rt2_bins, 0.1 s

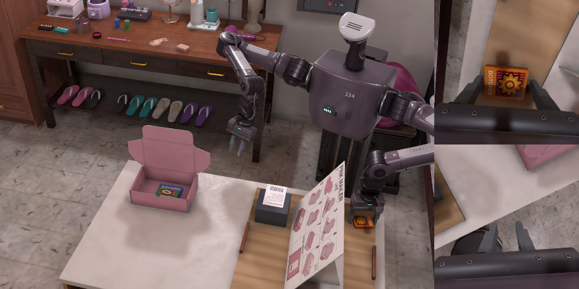R 399 -301 136, 31 -7 -95, -1 -100 7, 30. L 357 243 26, 0 0 -100, 56 -83 0, 81. Base. Camera 1752 518 1450, -64 -43 -63, -56 83 1

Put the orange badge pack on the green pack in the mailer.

0 128 128 128 128 128 128 185 128 128 128 128 128 128 73 128 128 128
